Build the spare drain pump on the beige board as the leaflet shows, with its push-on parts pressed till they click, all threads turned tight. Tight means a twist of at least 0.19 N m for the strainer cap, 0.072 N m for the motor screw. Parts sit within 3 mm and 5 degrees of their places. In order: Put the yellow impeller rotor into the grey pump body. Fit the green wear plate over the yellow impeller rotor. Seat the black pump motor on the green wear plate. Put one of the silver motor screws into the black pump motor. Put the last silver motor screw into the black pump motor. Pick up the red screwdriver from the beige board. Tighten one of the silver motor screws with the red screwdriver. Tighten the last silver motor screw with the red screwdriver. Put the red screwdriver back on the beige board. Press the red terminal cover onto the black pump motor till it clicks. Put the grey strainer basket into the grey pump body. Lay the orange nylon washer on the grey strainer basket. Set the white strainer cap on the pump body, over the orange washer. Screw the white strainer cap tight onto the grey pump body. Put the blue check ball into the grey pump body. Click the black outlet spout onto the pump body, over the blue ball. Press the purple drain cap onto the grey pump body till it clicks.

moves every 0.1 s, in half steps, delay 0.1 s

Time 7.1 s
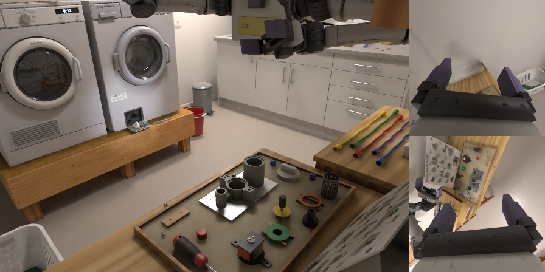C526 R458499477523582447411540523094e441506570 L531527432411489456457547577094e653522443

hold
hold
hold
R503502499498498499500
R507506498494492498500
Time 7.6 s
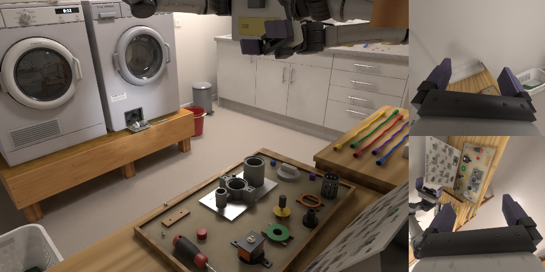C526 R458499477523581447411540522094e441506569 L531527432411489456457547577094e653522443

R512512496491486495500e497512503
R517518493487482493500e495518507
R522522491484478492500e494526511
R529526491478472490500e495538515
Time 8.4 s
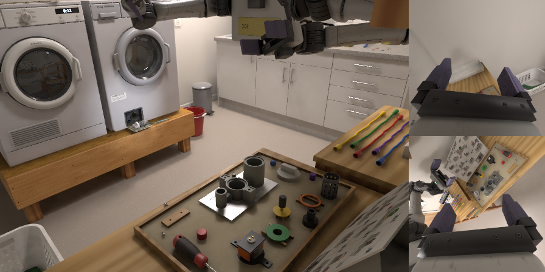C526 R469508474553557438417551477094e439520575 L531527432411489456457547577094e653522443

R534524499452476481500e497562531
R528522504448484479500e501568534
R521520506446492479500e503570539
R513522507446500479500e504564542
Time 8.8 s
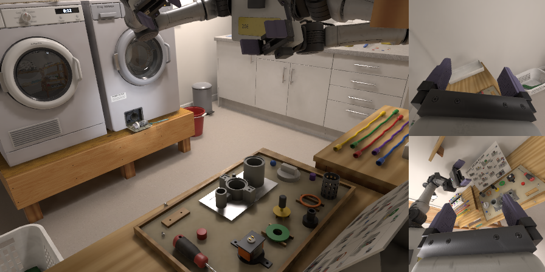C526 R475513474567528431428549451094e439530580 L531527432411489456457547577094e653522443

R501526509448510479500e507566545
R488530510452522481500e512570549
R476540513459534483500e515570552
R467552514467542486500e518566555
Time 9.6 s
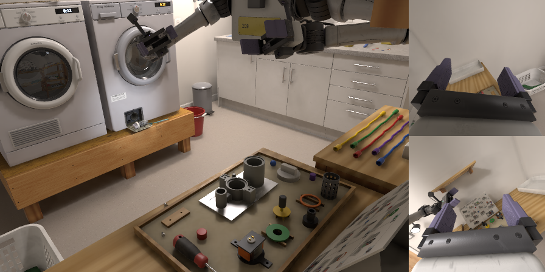C526 R465537481524479405413539470094e446560605 L531527432411489456457547577094e653522443

R464624540528552506500e527544561
R476636551540546508500e527536561
R487640559547538511500e528530559
R499644568553528513500e527526556
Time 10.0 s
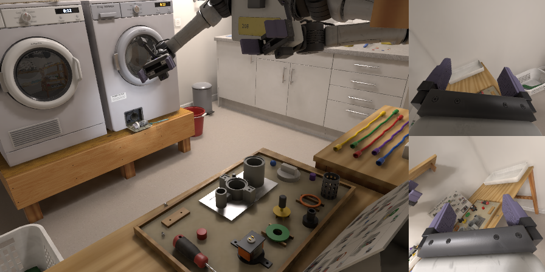C526 R459564491491505401407536510094e451568618 L531527432411489456457547577094e653522443

R509640575557520514500e527522554
R520632581557512512500e526518552
R529620585558504510500e524514547
R537608586557498508500e521512542
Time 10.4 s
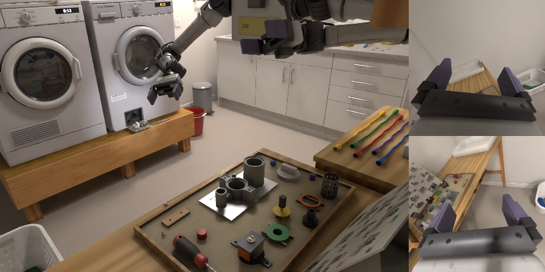C526 R463592508479543412407519531094e457572629 L531527432411489456457547577094e653522443

R541594582553492506500e518508538
R540580578547488504500e518504534
R536564570539488503500e515504529
R533550561533488501500e513502524
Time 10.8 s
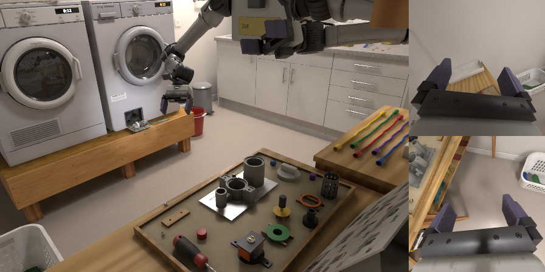C526 R471610525483569430404504528094e461573637 L531527432411489456457547577094e653522443

R529538549527490501500e508502518
R521526537519492500500e506500513
R513516524513494500500e504500508
R507508511
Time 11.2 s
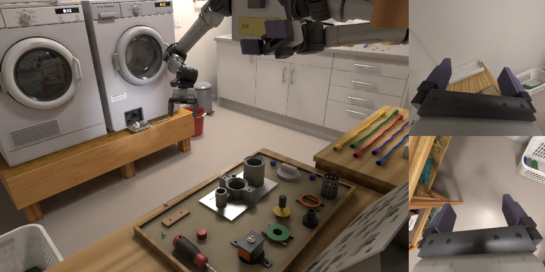C526 R476616533486579441403500522094e462574640 L531527432411489456457547577094e653522443

hold
R500500500
hold
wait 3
L497504501502500501500
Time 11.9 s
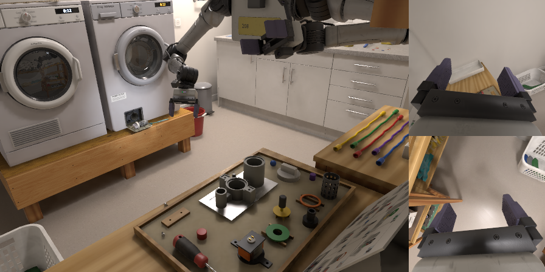C526 R476616534487580441402500522094e463574640 L531527432411489456457547577094e653522443

L492512504506498502500
L483524505512494502500
L478536509518492502500
L472550513523490500500e459554490
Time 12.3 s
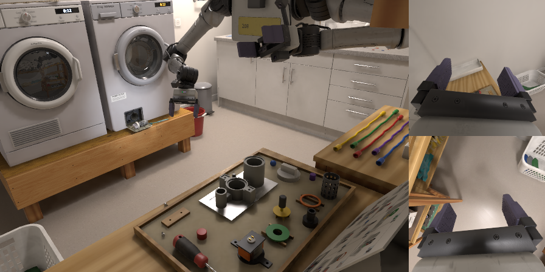C526 R476616534487580441402500522094e463574640 L528531433412492452453541579094e648527442

L467564520529486497500e450568491
L464578530534484493500e441576494
L462588540538484490500e434580500
L464598553540484484500e427588508
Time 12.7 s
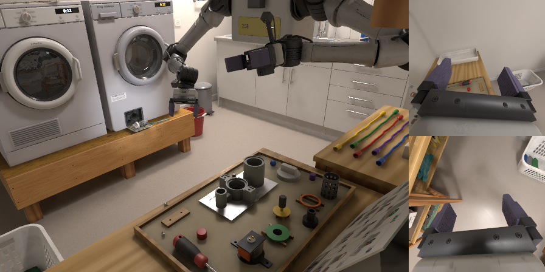C526 R476616534486580441402500522094e463574640 L521544438417505444447526581094e640538440

L468606567542486479500e426592516
L471608581543488475500e427594527
L478604592542490471500e428592536
L485598601539494467500e429586545
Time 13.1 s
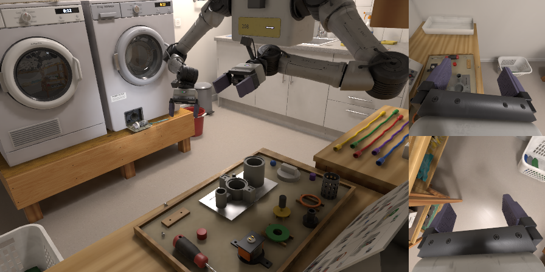C526 R476616534486580441402500522094e463574640 L514569455427539443441509581094e621561446

L491588607537498467500e434580549
L496574607533502467500e441572553
L500560600530504468500e447562553
L504548591525504471500e455552550
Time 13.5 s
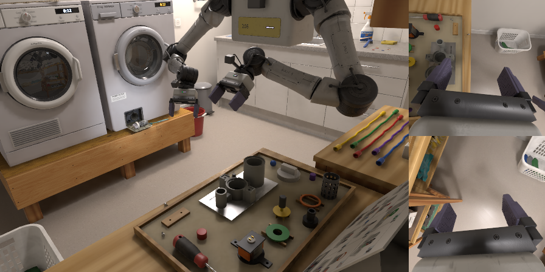C526 R476616534487580441402500522094e463574640 L513585477440567456443502582094e608577457

L507534577519506477500e464540542
L506524560515506482500e473530533
L506514538510504489500e484518522
L502506518506502494500e492510512
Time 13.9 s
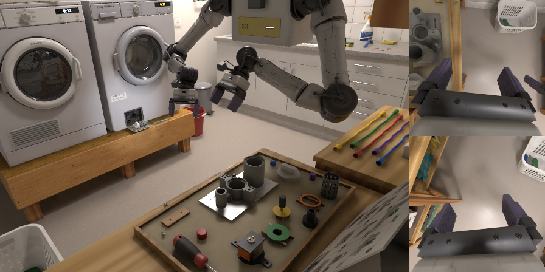C526 R476616534487580441402500522094e463574640 L514591490448579467446500584094e602584464

L500502506
hold
hold
hold
R500498500 L501496498
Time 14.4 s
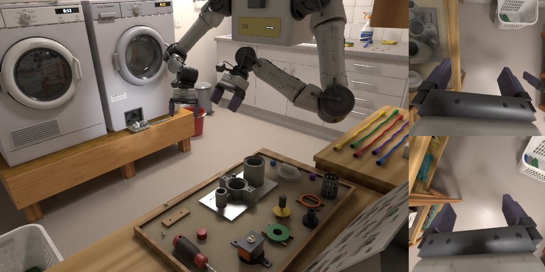C526 R476616534487580441402500522094e463574640 L514591491449580468446500584094e602584465

R500486500e500486500 L501486498e501484498
R500470500e501468498 L500470500e502468501
R498456499e500456500 L500456500e500456500
R500448500e496454499 L500448500e494454498
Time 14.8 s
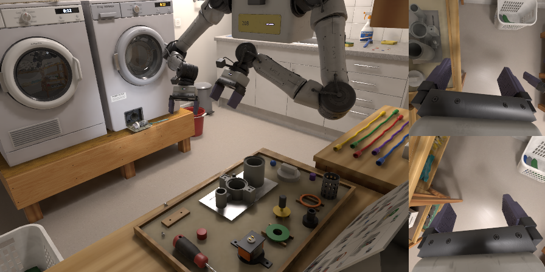C526 R476612534486580441402500522094e462571640 L514586491449580468446500584094e602581464

R500448500e496456499 L500448500e494456498
R500456500e500458500 L500456500e497458501
R500460500e500460500 L500462500e500460500
R502462501e501460498 L500462500e500460500
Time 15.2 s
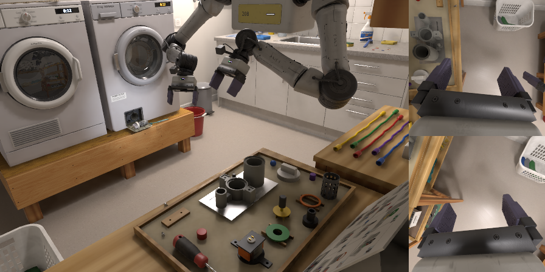C526 R476600534487580441402500522094e462559640 L514575491449580468446500584094e601570464

R500458500e501460498 L500460500e500458500
R500462500e503460499 L500462500e502460501
R500474500e504464499 L500474500e508462503
R500490500e504480499 L500488500e507478505
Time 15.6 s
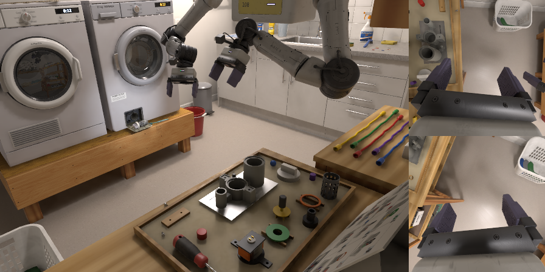C526 R476593534487580441402500522094e462551640 L514568491449580468446500584094e601561464

hold
hold
hold
hold
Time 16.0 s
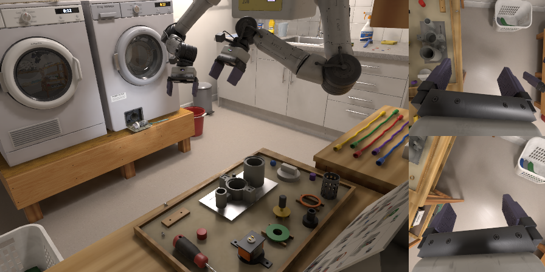C526 R476593534487580441402500522094e463550640 L514568491449580468446500584094e602561465

R500498500
B502500504
B505500510
B508500517
B511500524
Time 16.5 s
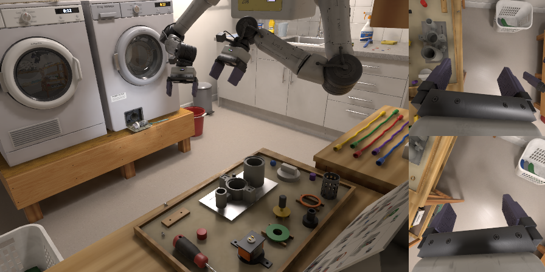C526 R476593530488580441402500519094e460550636 L515567488450580467444500583094e603561464

B515500531
B519499538
B523498544
B526497550
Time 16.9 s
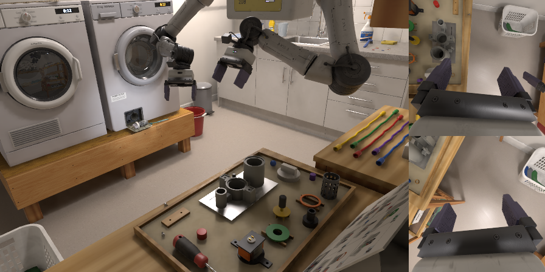C526 R475593515494580440400500509094e448550619 L519567478454580462436500577094e609560463

B529496556
B533495561
B537492566
B540489570
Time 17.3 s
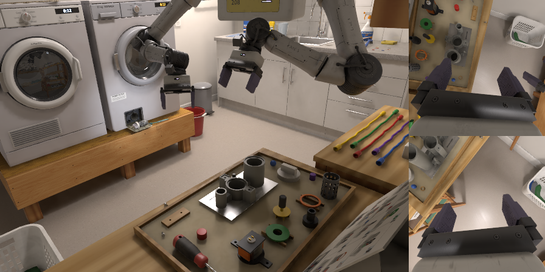C526 R476593494504580440400500494094e435550597 L524567464460580455425500566094e615560463

B542487574
B544483577
B546479581
B548476583
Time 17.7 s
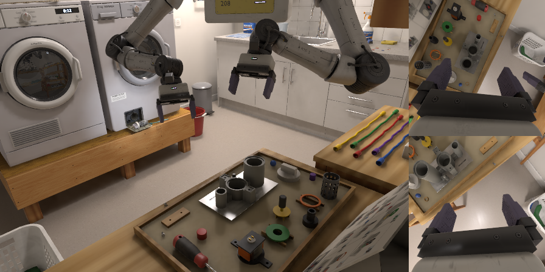C526 R478593462518580442405500469094e412550546 L533567444472580447411500546094e621560466

B548472586
B547468587
B545465587
B543462587
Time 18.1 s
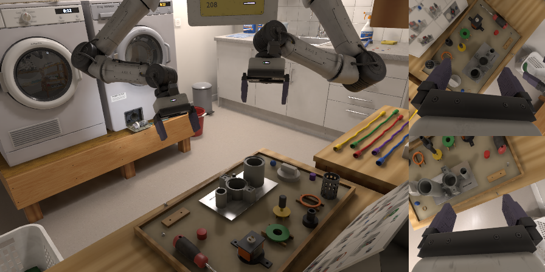C526 R483593432532580449416500446094e398550498 L541567429487580441402500522094e621560473

B540460587
B537458586
B533457585
B529456583
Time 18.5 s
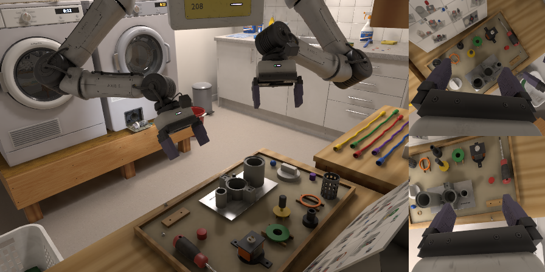C526 R491593409544580459432500427094e393550451 L548567421502580440400500496094e614560483

B525456581
B522458578
B518460574
B514462569
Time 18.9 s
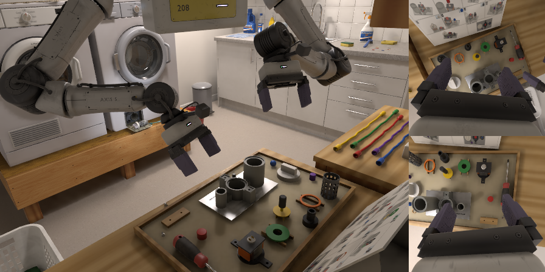C526 R501592395553580470450500413094e395550413 L553567419516580442404500474094e603560495

B510465565
B508468560
B506471555
B504475549
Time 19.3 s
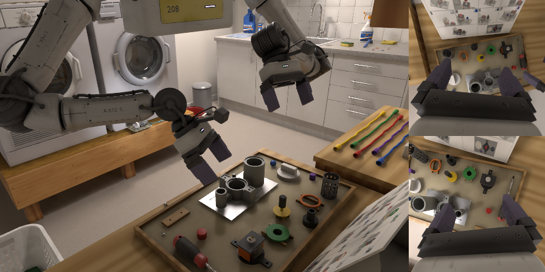C526 R508592389557580480467500406094e401550388 L555567422526580446410500457094e591560506

B502478543
B502482537
B501485530
B500489523
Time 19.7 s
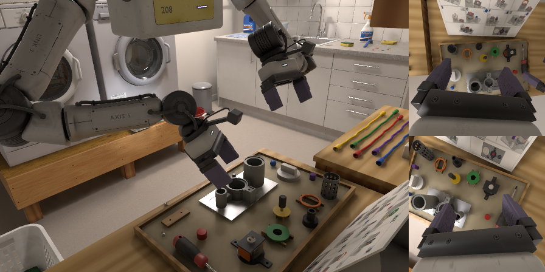C526 R513592387559580486478500403094e407550374 L556567425532580449415500447094e583561513

B500492516
B500496510
hold
hold
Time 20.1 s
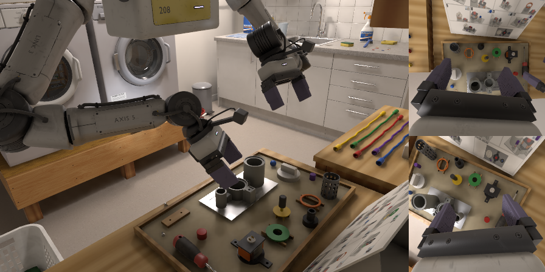C526 R515593387559580488481500402094e409550371 L556567427533580450417500444094e580560515

hold
hold
hold
R522516510500498500460 L516518514500504500500
R548534521501496498460 L533540531500510500500
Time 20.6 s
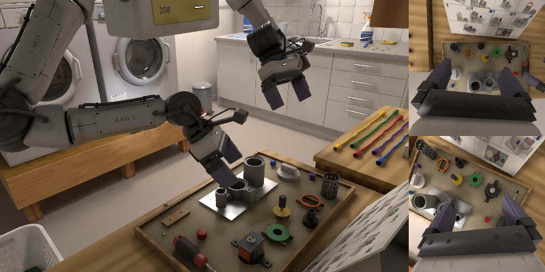C526 R515593387559580488481500402094e410551371 L557568427533580450417500444094e581560517

R570550536501492496460 L550558550500514500500
R580558539499492496500 L555566554500516500500
R584562538499492497460 L560570558500518500500
R585562541499492497460e579544541 L562572558500518500500
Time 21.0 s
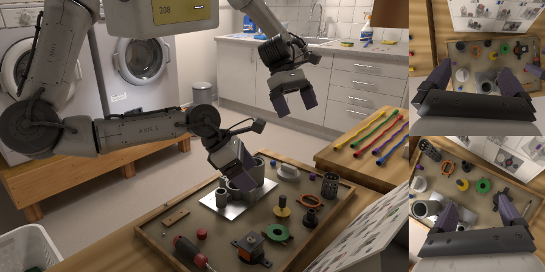C526 R530604394562578491486500401072e425561377 L567580436528580447412500453094e587551538

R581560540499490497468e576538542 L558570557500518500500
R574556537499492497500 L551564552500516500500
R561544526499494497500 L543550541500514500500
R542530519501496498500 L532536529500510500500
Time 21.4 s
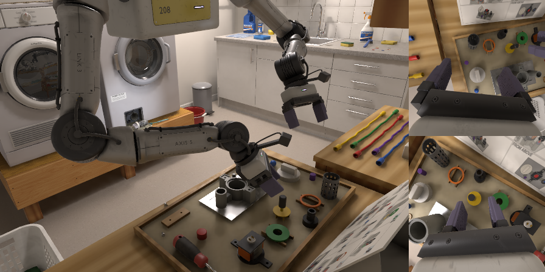C526 R547616402563577495492500400036e441567385 L579594448521580444407500464094e590541552

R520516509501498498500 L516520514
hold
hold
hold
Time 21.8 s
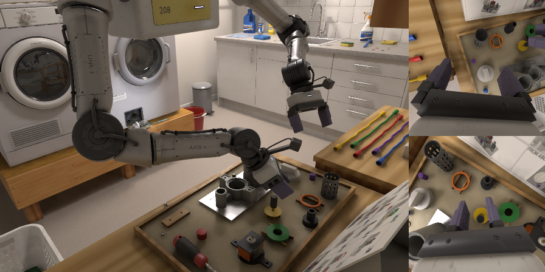C526 R551619404564577496493500400035e443568386 L582598451520580443405500467094e590539554

hold
R500500500
R496500501
R478500501
R459500502
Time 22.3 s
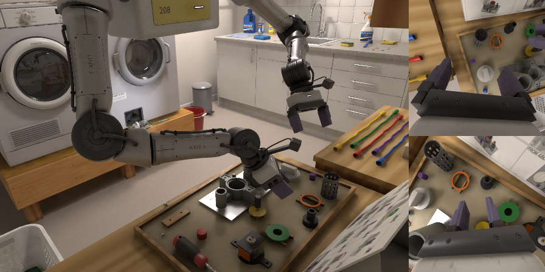C526 R550619404564576496493500400035e442568386 L582598451520580443405500467094e590539554

R442500503
R437500503500502500500
R446502504
R463500504
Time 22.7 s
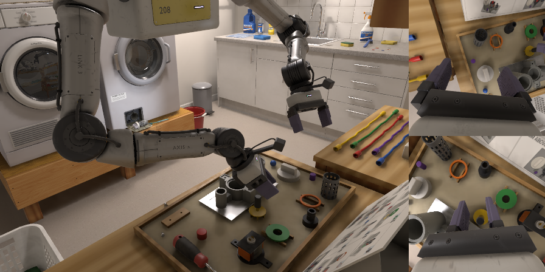C526 R538619405564577495492500400035e430567385 L582598451520580443405500467094e590539554

R482500502
R494500500
hold
hold
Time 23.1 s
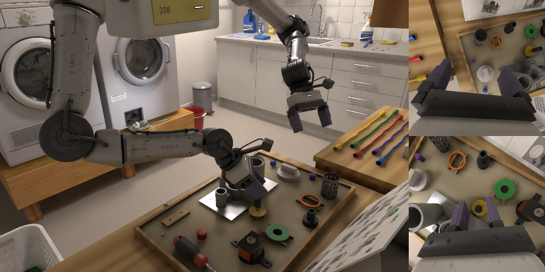C526 R534619405564577495492500400035e428566385 L582598451520580443405500467094e590539554

R504516499
R509532499
R509538499e511512517
R506532500
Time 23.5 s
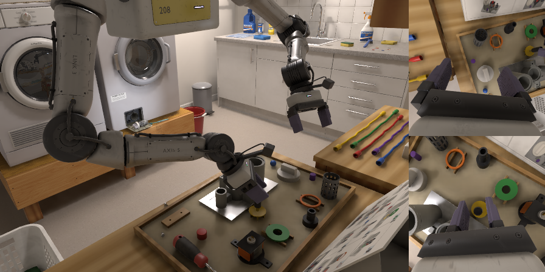C526 R536623405564577495492500400035e429567386 L582598451520580443405500467094e590539554

R504518501
hold
hold
hold
R498500499500500500478
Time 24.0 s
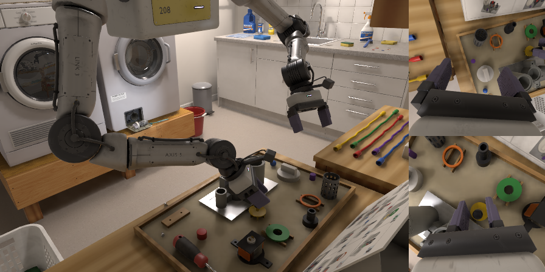C526 R536627405564577495492500400035e430569388 L582598451520580443405500467094e590539554

hold
R500500500
hold
hold
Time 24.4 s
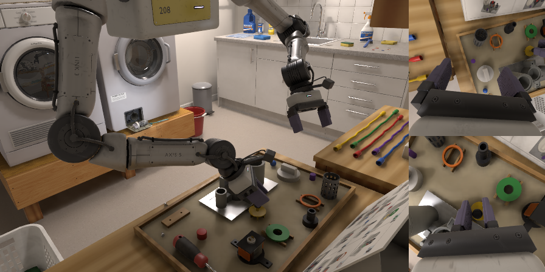C526 R536627405564577495492500400019e430569388 L582598451520580443405500467094e590539554

hold
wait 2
R500474500
R499446502500498500500
R493426514500496500500
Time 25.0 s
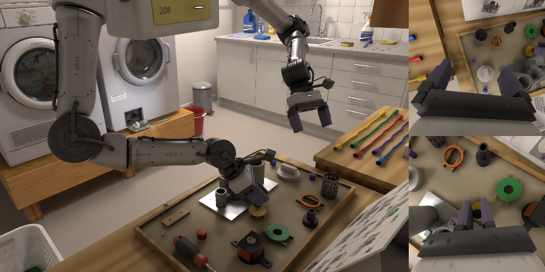C526 R536625405564577495492500400018e430568387 L582598451520580443405500467094e590539554

R483424534500494500500
R470446561e474504512
R461474580500496500500e470516536
R456494588500496500500e469520544
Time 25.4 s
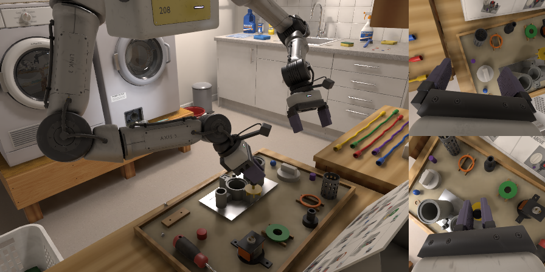C526 R531610414564577497496500400018e425567387 L582598451520580443405500467094e590539554

R462500578500496500500e473518541
R476516549
R487530523
R496524505
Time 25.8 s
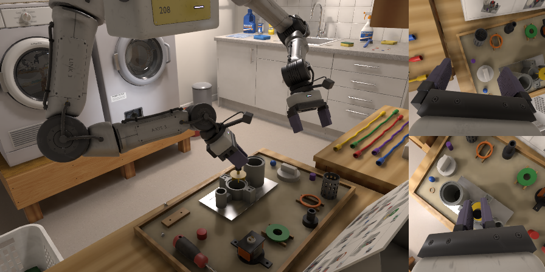C526 R525612427564577498498500400018e421570394 L582598451520580443405500467094e590539554

R500508500500498500500
hold
R501500498
hold
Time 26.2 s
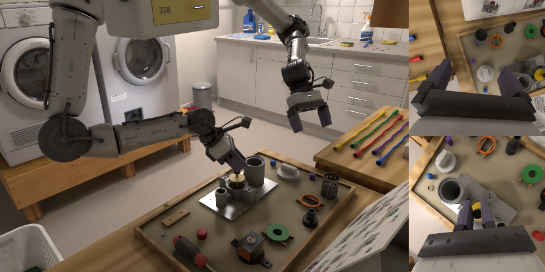C526 R524614427564577499499500400018e421570394 L582598451520580443405500467094e590539554

R498502499
R498504499
R500508500500502500500
R500510500
R500510500
